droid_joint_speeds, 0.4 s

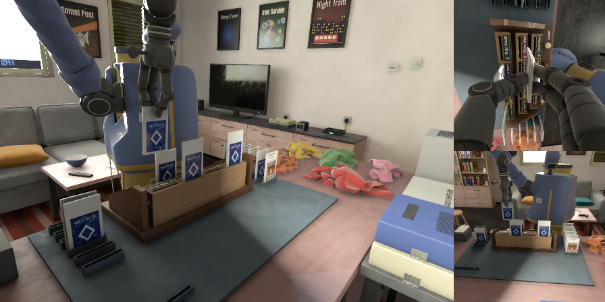R joints 149 24 -120 114 -72 52 -31, 588 -90 333, -10 -5 -99, -92 -37 11, 1, tips 0 -11 176, 15 12 178, -15 13 177. Torso joints 470. Base. Camera 1341 -219 436, -87 40 -28, 41 91 4

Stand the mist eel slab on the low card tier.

[0.00, -0.09, 0.46, 0.24, 0.21, -0.01, 0.65, 1.00, 0.000, 0.000, 0.000, 0.000, 0.000, 0.000, 0.000, 0.000, 0.000, -0.001, 0.000, 0.000, 0.000]
